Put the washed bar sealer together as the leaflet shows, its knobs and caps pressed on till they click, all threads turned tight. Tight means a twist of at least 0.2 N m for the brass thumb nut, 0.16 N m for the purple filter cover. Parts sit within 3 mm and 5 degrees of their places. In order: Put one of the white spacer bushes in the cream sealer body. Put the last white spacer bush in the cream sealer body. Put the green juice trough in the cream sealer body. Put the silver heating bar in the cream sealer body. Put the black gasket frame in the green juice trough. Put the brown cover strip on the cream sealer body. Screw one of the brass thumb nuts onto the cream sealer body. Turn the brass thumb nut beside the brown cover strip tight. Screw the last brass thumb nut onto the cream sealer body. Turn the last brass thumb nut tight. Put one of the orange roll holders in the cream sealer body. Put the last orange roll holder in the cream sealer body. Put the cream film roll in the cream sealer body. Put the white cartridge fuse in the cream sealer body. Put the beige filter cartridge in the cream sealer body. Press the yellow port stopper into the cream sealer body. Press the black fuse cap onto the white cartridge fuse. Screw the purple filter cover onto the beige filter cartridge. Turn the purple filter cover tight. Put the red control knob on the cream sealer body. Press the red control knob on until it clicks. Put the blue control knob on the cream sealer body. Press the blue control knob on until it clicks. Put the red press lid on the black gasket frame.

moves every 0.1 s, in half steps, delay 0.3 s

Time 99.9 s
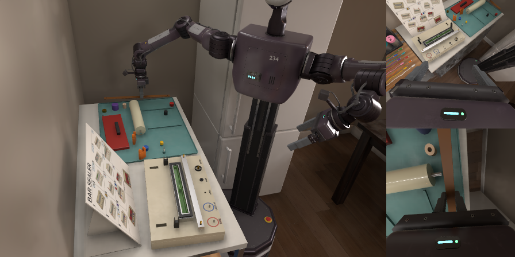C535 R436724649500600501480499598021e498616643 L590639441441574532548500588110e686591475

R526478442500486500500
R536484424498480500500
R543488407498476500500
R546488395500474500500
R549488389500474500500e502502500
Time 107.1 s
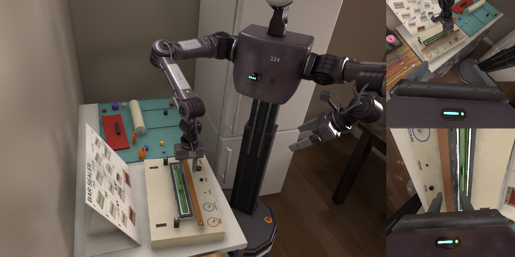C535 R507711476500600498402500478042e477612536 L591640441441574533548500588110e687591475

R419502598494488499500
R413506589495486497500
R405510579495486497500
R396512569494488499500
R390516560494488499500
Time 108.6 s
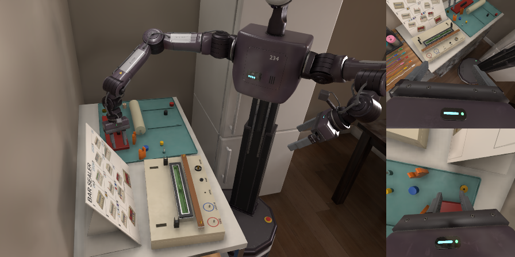C535 R427724524512598483415501447042e464617586 L590640441441574532548500588110e687591475

R502510502
R504504501
hold
hold
hold
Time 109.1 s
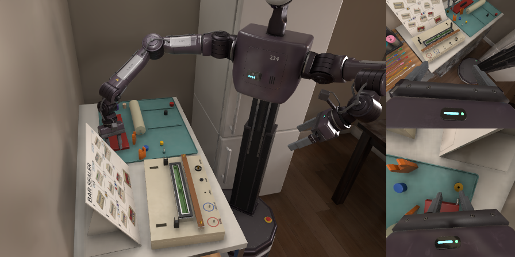C535 R423730524512598482416500445042e464621579 L590639441441574532548500588110e687591475

hold
hold
R506496501
hold
hold
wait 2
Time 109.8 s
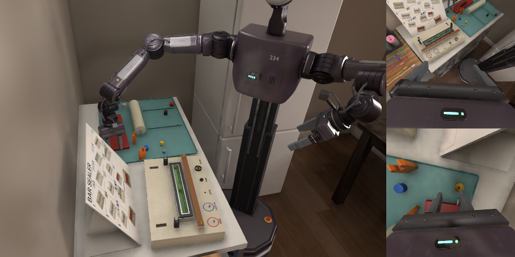C535 R423730524511598483416500446042e464621579 L590639441441574532548500588110e687591475

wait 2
R496506477500500500460
R489514455500500500460
R492518460500500500460
R496516479
R499512494500500502500
R502506502500500502472
R505502507
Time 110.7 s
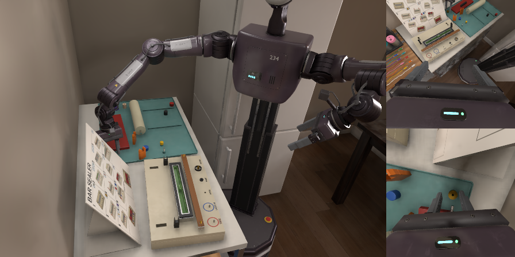C535 R421733517512598483416501446042e465624570 L590640441441574532548500588110e687591475

R504502509
R506502511e497494504
R509502514
R511502518
R509502516
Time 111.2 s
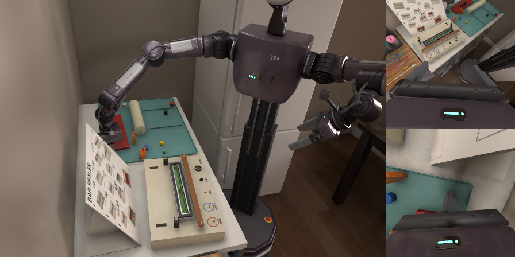C535 R421735517511598482416500446000e465625569 L590639441441574532548500588110e687591475

R509502516
R509502514
R507500514
R506498511
R505488507
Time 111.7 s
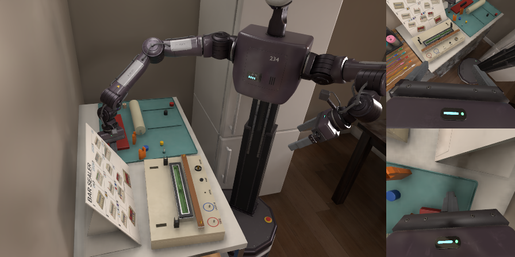C535 R423735520511598483416500446000e464623574 L590639441441574532548500588110e687591475

R504476503
R502480502
R502490500
hold
hold
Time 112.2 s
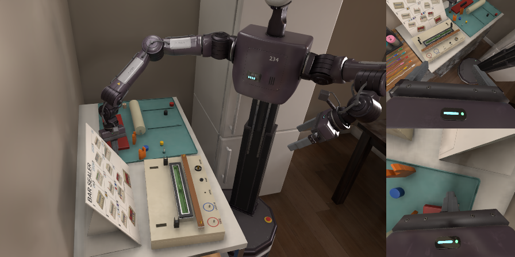C535 R424733522511598483416500446000e464622577 L590640441441574533548500588110e687591475

hold
hold
R504498503500500500540
R504498503500500500540
R502498500500500500540
R502498500500500500540
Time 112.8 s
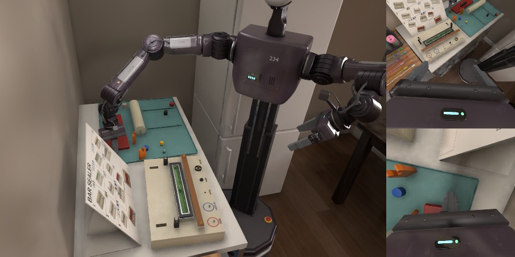C535 R424732522511598483416500446000e464621577 L590640441441574532548500588110e687591475

R502498500500500500538
hold
hold
R504498503
hold
hold
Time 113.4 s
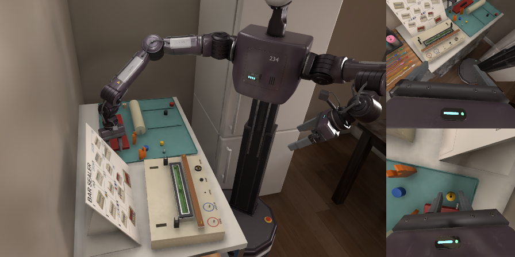C535 R424732522511598483416500446041e464621577 L590639441441574532548500588110e687591475

hold
R498508508
R495518515
R495522513
R499520506
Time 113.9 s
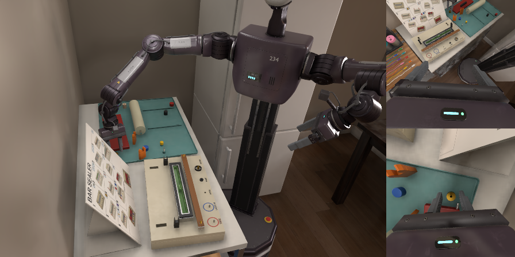C535 R424732522511598483416500446041e464621577 L590639441441574532548500588110e687591475

R502512502
hold
hold
hold
R504498501498500500478
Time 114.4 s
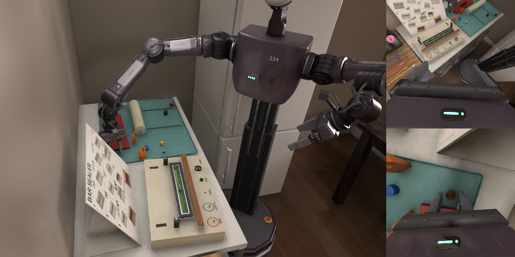C535 R423737524511598483416500446041e464624576 L590639441441574532548500588110e687591475

hold
hold
hold
hold
hold
R502494502
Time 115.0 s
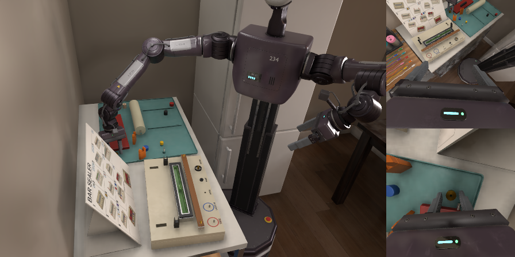C535 R423737524512598482416500446037e464624576 L590639441441574532548500588110e687591475

R502476502500500500495
R506458501
R519450498500502502500
R540450494500506500500
R568452487500510500500
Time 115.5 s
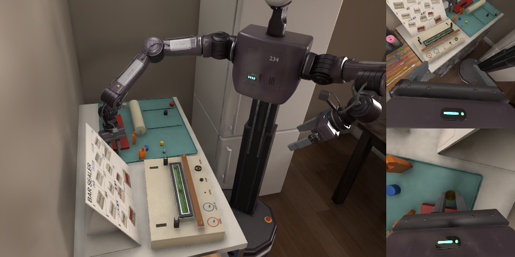C535 R423735524512598482416500446023e464623577 L590640441441574532548500588110e687591475

R592456480500514500500e501478545
R607458475500516500500
R614460470500518498500
R613462464500520498500
R611464457500520498500
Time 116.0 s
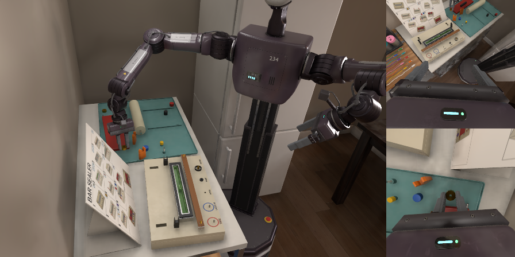C535 R436723521509598481412499452023e464617590 L590639441441574533548500588110e687591475

R608468448500520498500
R604470439500520500500
R600472430500520500500e491488423 Le495498497
R593474425500520498500e494488407
R586478417500520498500e503490393
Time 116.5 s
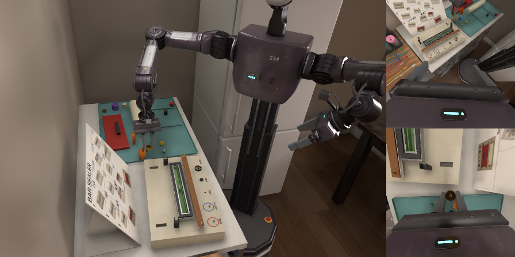C535 R467713510506598480405500469023e465615592 L590639441441574533548500588110e687591475

R581484410500522500500e511494384
R572486404500522500500e522500380
R565488399498520500500e535498378
R558492395498520500500
R552494394498520500500
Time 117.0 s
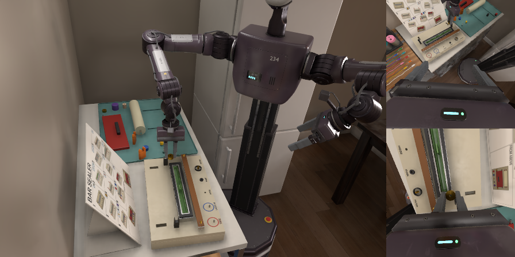C535 R492707487502598480401500489023e465613566 L590640441441574533548500588110e687591475

R543500407500516500500
R534506423500512500500
R522514449498510500500
R511518474
R504510493498502500500
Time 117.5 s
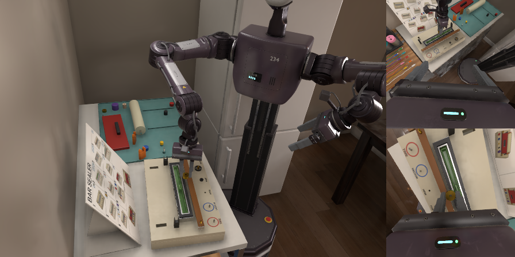C535 R507706458499598480400500507023e477614536 L590640441441574533548500588110e687591475

R500502502
hold
hold
hold
hold
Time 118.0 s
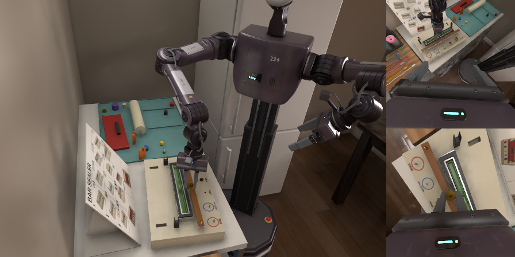C535 R511709450498598479401500512023e483617529 L590639441441574532548500588110e687591475

R497498504
R495498503
hold
hold
hold
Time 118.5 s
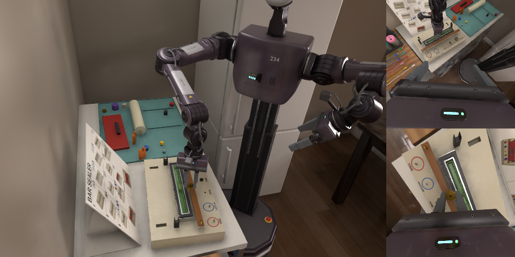C535 R511709450498598479401500512023e483617529 L590640441441574533548500588110e687591475

R499500504 B502502500
B510510500
B521521499
B530530499
B535536500
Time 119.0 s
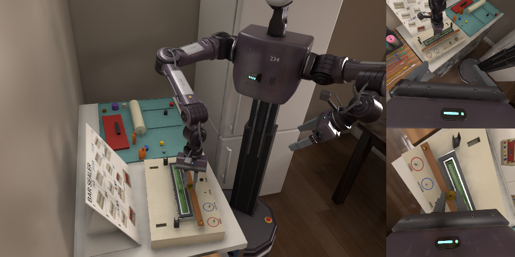C535 R510709450498598479401500512023e483617529 L590639441441574532548500588110e687591475

B537537500
R504496503 B534534499
B527528499
B518518500
B507507500
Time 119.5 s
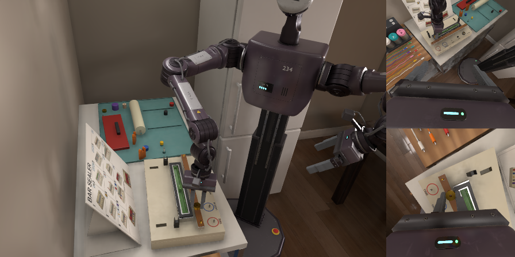C535 R518710424498598480401500512023e490617507 L598640414441574533548499588110e693591453

hold
hold
hold
hold
hold
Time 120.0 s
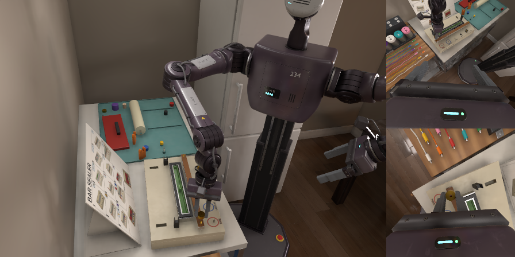C535 R521709417498598479401500512023e493617497 L601639408441574533549500587110e698591442

hold
hold
hold
hold
R499494504
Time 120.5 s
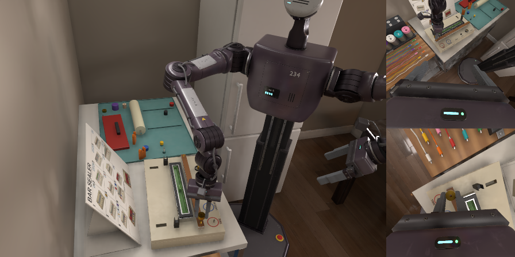C535 R521710417498598480401500512023e494617496 L601640407441574533548500587110e697591442

R502492502
R502506502
R502522502
R499524504
R499516506
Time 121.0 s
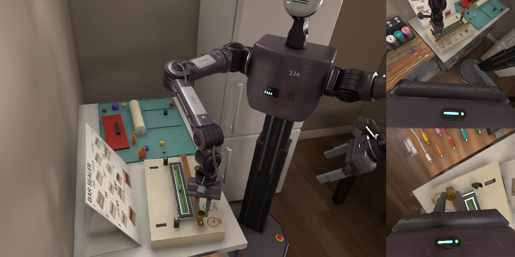C535 R521708418498598479401500512023e493617496 L601639408441574533549500587110e698591442

R499508506
R499504504
hold
hold
hold
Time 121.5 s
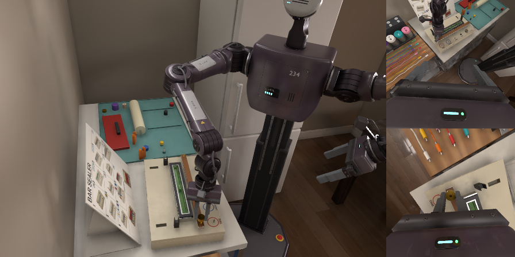C535 R521713418498598479401500512023e494619496 L601640408441574533549500587110e698591442

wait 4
R500506502
R500512502
R500516502
R499514504
R499508504
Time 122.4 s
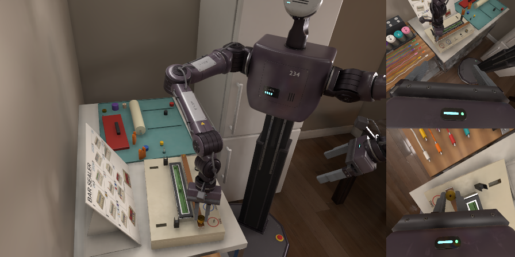C535 R521715417498598479401500512023e494620496 L601640408441574533549500587110e698591442

hold
hold
R499502504500500500510
hold
hold
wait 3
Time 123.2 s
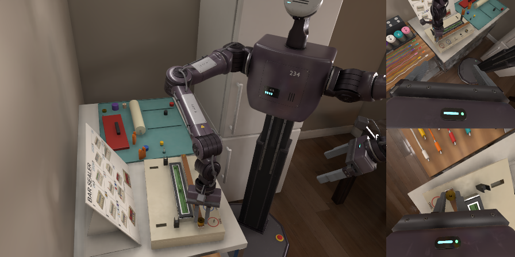C535 R521717417498598479401500512023e495622495 L601640408441574533549500587110e698591442

R499496504503476505500
R499496504510436512500e521478476
R502498502513408515500
R500500502516400513500
R500500502516400511500e540476463
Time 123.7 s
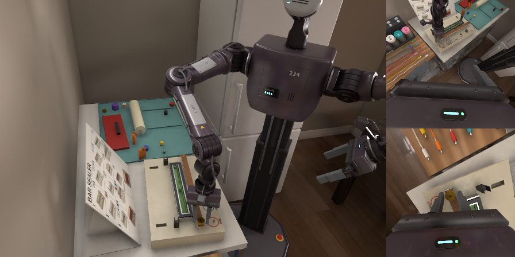C535 R521718417498598480400500510033e495621495 L601640407441574533549500587110e698591442

R499498504515398509500
R497496504513398505500
R499498504514398503500
R499500504510398502500e535498477
R500498502504398501500e517504487
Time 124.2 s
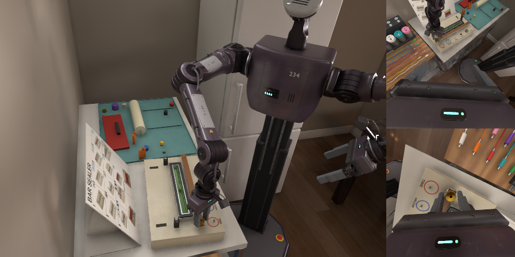C535 R521718417499600493437494422033e503614487 L601640407441574533548500587110e697592442

R499500504500398500500e507506495
R499500506500398500500e503508496
R499498506500396500500
R499498504500396500500e509498494
R500498502500398500500e505508495
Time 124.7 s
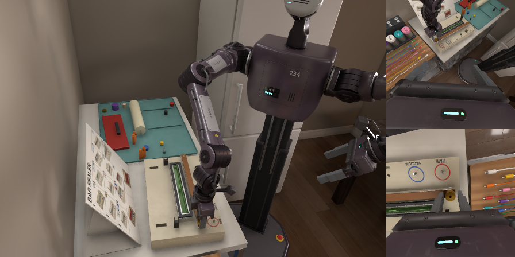C535 R521718417500600500520500402033e509612483 L601640407441574533549500587110e698591442

R499500504500398500500e503510496
R499498504500398500500e505502495
R499498504500398500500e507504495
R499498504500398500500e503508496
R499498504500398500500e505508497
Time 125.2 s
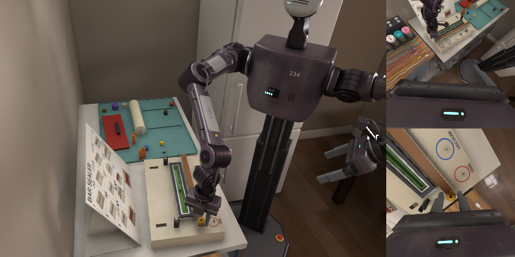C535 R521718417500600500593500463033e509612483 L601640408441574533549500587110e698591442

R500498502500398500500e505506495
R499500504500396500500e505502495
R499500504500398500500e505502495
R499498504500398500500e505500495
R499498504500420498500
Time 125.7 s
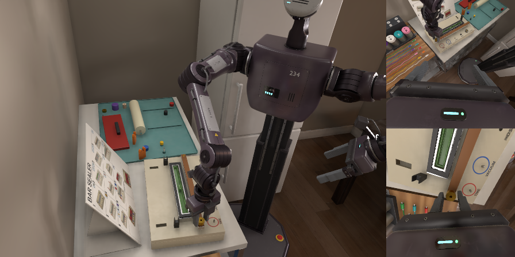C535 R521718417499600500577500564033e509612483 L601640408441574533549500587110e698591442

R499498504500462498500
hold
hold
hold
R499498504500500500485
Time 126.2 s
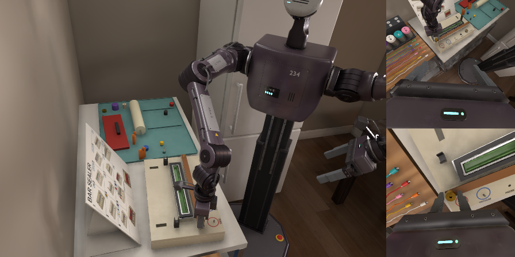C535 R521718417500600500513500599033e509610483 L601640408441574533549500587110e698591442

hold
hold
hold
hold
hold
R499498504500526500493
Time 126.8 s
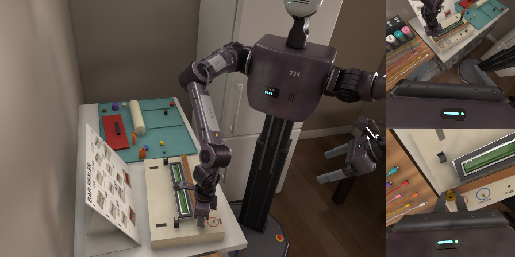C535 R521718417500600500511500599023e510610483 L601640407441574533549500587110e698591442

R502496502500570500504
R502496502500600500500
R502496502500608500500
R500496502500608500500
R500496502500608500500
R500496502500610500500
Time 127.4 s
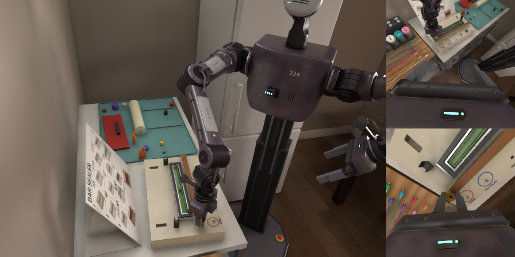C535 R521718417500600500563500578023e508614483 L601640408441574533549500587110e698591442

R500496502500610500500
R500496502500610500500
R500496502500610500500e507512497
R500496502500608500500e510498492
R500496502500608502500e509500494
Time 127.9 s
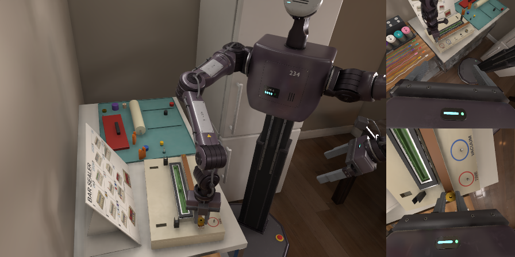C535 R521718417500600500599500485023e506621485 L601640408441574533549500587110e698591442

R500496502500610502500e509502494
R500496502500610500500e509500494
R500496502500608500500e509502494
R500496502500608500500e507504497
R499496504500610500500e507496493
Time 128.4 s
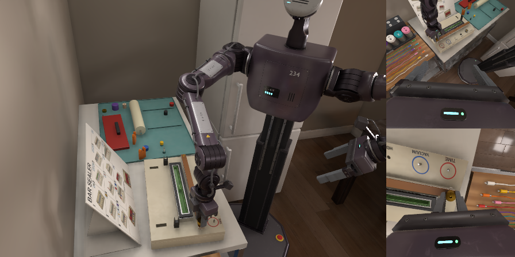C535 R521718417500600500537500407023e506623485 L601640408441574533548500587110e698591442

R499496504500610500500
R499496504500608500500e507502493
R499496504500608500500e507496493
R499496504500610500500e507502495
R499496504500610500500e510502492
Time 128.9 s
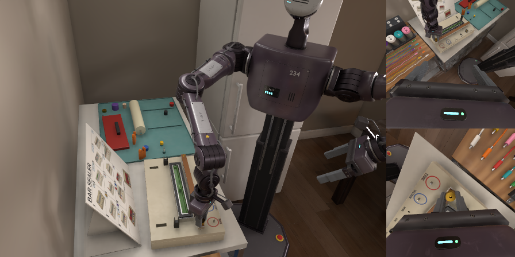C535 R521718417500600500438500422023e506623486 L601640407441574533549500587110e698591442

R499496504500610500500e510502492
R499496504500608500500e507506497
R499496504500608500500
R499496504500610500500
R499496504500586500500e509512496 L499498504
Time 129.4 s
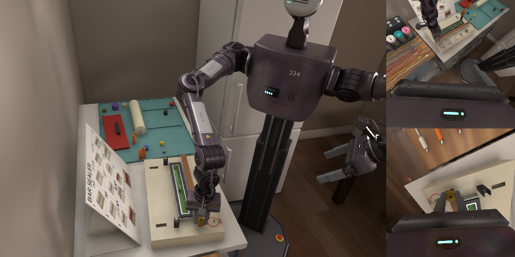C535 R521718417500600500401500514023e506623485 L601640408441574533549500587110e698591442

R499496504500540500500
hold
hold
hold
hold
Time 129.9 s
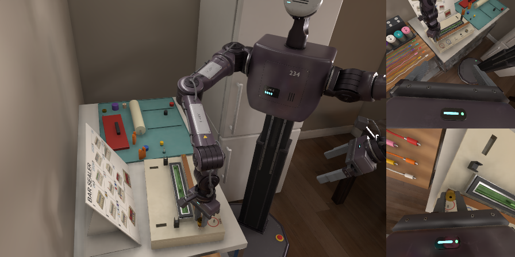C535 R521718417500600500433500575023e506626486 L601640407441574533549500587110e698591442

R501496504500500500510
hold
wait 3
R499500504
R497500504500492500500
R499500504500452500500
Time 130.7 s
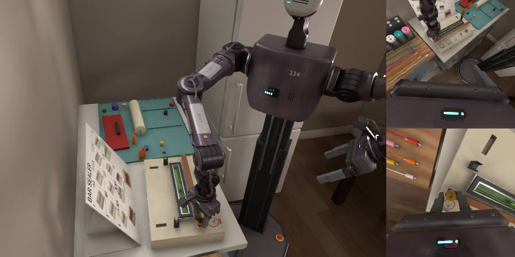C535 R521718417500600500433500575033e506626486 L601640407441574533549500587110e698591442

R499498504500408500500e507478493
R499498504500390500500e513462488
R499498504500386500500
R499498504500386500500
R499500506500386500500
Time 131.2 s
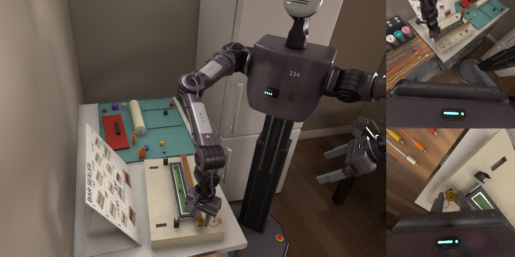C535 R521718417500600500407500536033e506624485 L601640407441574533549500587110e698591442

R499498504500386500500
R499498504500386500500
R499498504500388500500
R499498504500388500500
R499498504500386500500e510490492
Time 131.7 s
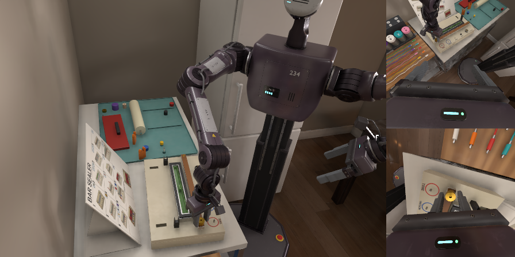C535 R521718417500600500425500434033e508616484 L601640407441574533549500587110e698591442

R499498504500386500500e505502495
R499498504500386500500e503506496
R499498504500386500500e501508496
R499498504500386500500e503508496
R499498504500386500500
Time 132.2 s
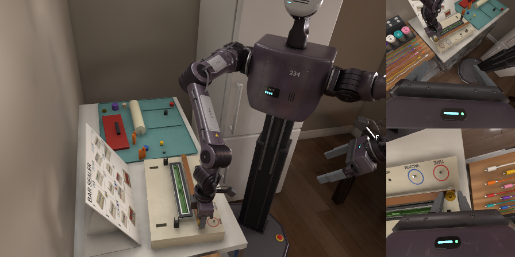C535 R521718417500600500524500403033e509611483 L601640407441574533549500587110e698591442

R499500504500386500500e505502495
R500498502500386500500e505504495
R499500504500386500500e503508496
R499498504500386500500e503506496
R499500506500386500500e505504497
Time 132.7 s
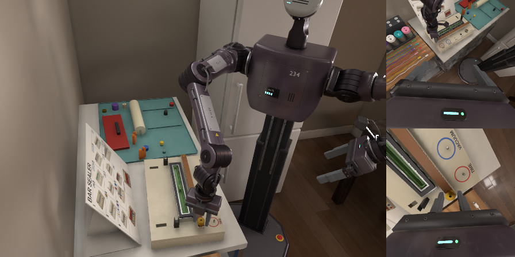C535 R521718417500600500597500477033e509611483 L601640407441574533548500587110e698591442

R499498504500386500500e507502495
R499496504500388500500e507508497
R499498504500396500500
R499500504500434500500
hold
